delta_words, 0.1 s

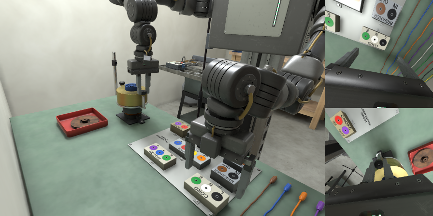R -67 242 723, 0 100 0, -89 0 -45, 23. L 118 294 318, 0 100 0, 74 0 -67, 110. Base. Camera 1253, 1 40 92, 100 -3 0

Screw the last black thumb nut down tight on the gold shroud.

R right 1 down 1 cw 29 close 23 L right 0 B500500500
